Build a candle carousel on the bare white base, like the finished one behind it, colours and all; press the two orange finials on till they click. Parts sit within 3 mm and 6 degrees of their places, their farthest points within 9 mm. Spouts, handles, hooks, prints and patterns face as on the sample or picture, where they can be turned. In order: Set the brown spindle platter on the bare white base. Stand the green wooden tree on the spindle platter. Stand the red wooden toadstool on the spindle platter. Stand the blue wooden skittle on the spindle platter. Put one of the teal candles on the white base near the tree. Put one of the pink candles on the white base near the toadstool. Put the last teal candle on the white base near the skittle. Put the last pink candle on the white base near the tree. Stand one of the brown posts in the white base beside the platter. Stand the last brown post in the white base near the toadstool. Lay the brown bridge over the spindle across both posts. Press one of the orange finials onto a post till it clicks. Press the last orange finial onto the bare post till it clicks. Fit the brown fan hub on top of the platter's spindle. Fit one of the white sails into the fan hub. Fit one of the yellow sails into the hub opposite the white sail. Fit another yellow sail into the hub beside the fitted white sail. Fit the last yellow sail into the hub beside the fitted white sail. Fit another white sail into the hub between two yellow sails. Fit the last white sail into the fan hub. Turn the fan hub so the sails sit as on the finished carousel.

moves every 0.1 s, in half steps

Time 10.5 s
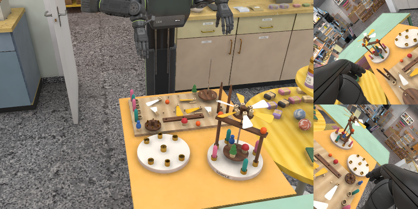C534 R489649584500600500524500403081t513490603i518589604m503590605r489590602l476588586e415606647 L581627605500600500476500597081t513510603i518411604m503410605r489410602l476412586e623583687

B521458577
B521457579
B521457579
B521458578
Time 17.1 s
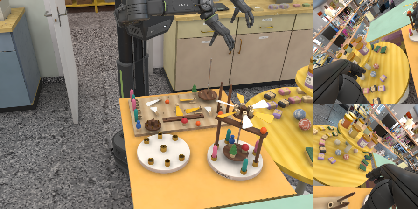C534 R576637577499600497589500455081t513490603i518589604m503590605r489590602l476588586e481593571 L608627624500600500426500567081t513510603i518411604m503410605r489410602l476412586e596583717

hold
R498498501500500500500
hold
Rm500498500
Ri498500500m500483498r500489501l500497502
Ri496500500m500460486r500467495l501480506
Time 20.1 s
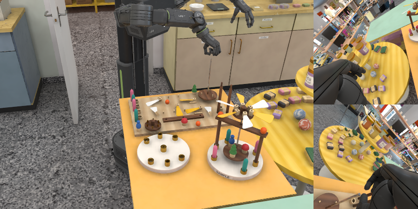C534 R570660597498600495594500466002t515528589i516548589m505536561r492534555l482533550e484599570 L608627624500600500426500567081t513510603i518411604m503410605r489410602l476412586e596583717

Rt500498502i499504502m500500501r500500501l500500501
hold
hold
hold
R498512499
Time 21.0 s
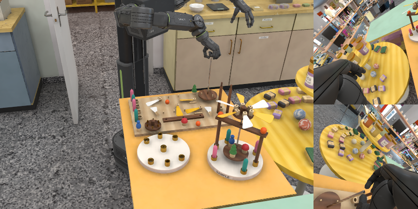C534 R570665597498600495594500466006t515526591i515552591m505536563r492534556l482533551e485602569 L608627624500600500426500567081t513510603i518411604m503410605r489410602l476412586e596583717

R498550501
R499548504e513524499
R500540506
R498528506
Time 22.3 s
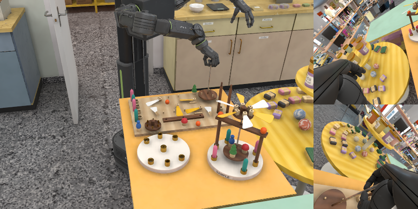C534 R570675597498600495594500466000t515532590i516548592m505536562r492534556l482533551e488607569 L608627624500600500426500567081t513510603i518411604m503410605r489410602l476412586e596583717

R498502501t500498499i500499499r500500499l500500499
Rt500501498i500497498m500500498r500500498l500500498
Rt501505496i501496496m500500497r500500497l501500498
Rl501500498
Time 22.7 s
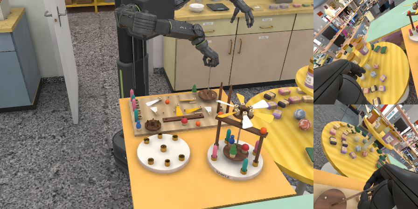C534 R570675597498600495594500466000t515531589i516546591m505536561r492534554l482533549e488608569 L608627624500600500426500567081t513510603i518411604m503410605r489410602l476412586e596583717

Rt501506498i501495498m500500497r500500498l501500498
Rm500500497r500500498
Rr500500498l500500498
R498490501m500500497r500500498l500500498
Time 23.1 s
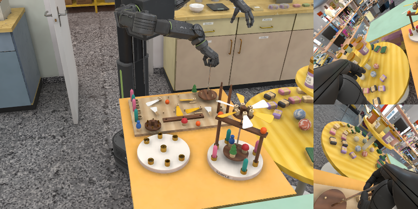C534 R570675597498600495594500466000t515532590i516546591m505536557r492534552l483533547e488608569 L608627624500600500426500567081t513510603i518411604m503410605r489410602l476412586e596583717

R498474501t501506497i501494497r500500498
R496454499
R493440494m500500498r500500498l500501498
R483438479
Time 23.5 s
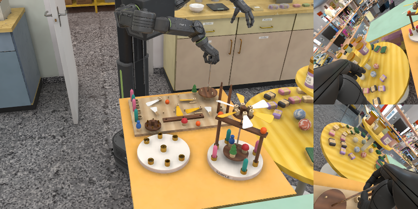C534 R570670597499600495594500466000t515532590i516546591m505536555r492534550l482533545e486605569 L608627624500600500426500567081t513510603i518411604m503410605r489410602l476412586e596583717

R469446454e449472490
R454456425t500506497m500501499r500501499l500501499e424484481
R440466401498500499500e404494478
R430474385499500498500e392504479
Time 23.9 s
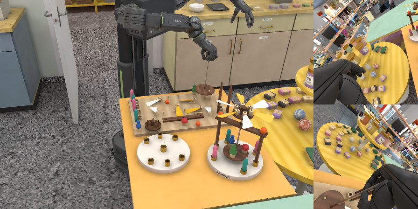C534 R565662587499600495594500466000t515532590i516546591m505537554r492534548l482534543e475602566 L608627624500600500426500567081t513510603i518411604m503410605r489410602l476412586e596583717

R426480378
R424484377m500501499r499501499l500501499
R424490376498500499500
R422494375496502499500
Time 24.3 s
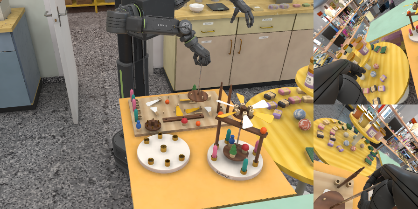C534 R553660567500600495594498466000t515532590i516546591m505538553r491535547l482535543e457604564 L608627624500600500426500567081t513510603i518411604m503410605r489410602l476412586e596583717

R422496375e414522503
R422498375e426520507
R424496376496500499500e438518508
R424498376e448522507
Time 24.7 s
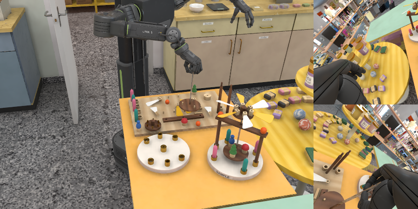C534 R541660546500600493594497466000t515532590i516546591m505538553r491535547l482536542e444608565 L608627624500600500426500567081t513510603i518411604m503410605r489410602l476412586e596583717

R424498376496500499500e457520507
R424498376
R424500376496502499500
R424500376
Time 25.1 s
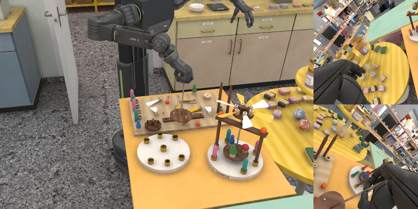C534 R529660526501600492594496466000t515532590i516546591m505538553r491535547l482536542e438611566 L608627624500600500426500567081t513510603i518411604m503410605r489410602l476412586e596583717

R424500377496502499500
R423502379
R426504382497500497500
R433508395e534512489
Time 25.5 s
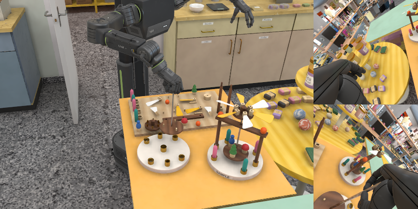C534 R516660505502600491593495465000t515532590i516546591m505538553r491535547l482536542e438615565 L608627624500600500426500567081t513510603i518411604m503410605r489410602l476412586e596583717

R447518413496500499500e538512490
R461526438e533514492
R477534463e526514495
R488532484
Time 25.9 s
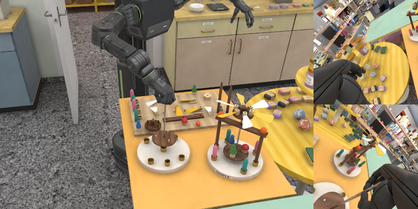C534 R509664493503600491593494465000t515532590i516546591m505538553r491535547l482536542e443617564 L608627624500600500426500567081t513510603i518411604m503410605r489410602l476412586e596583717

R495522495
hold
hold
hold
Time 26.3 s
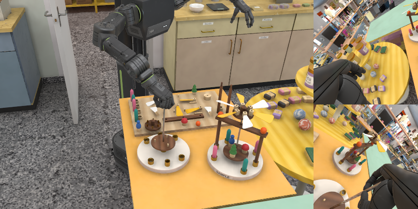C534 R508668492503599490593494465000t515532590i516546591m505538553r491535547l482536542e444618564 L608627624500600500426500567081t513510603i518411604m503410605r489410602l476412586e596583717

hold
hold
R500496506
R502496509
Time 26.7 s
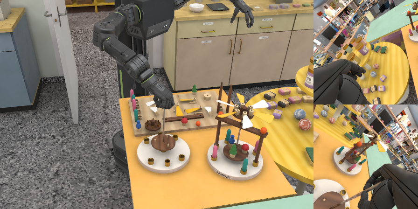C534 R509668492503599490593494465000t515532590i516546591m505538553r491535547l482536542e443618564 L608627624500600500426500567081t513510603i518411604m503410605r489410602l476412586e596583717

hold
hold
hold
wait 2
R500498506
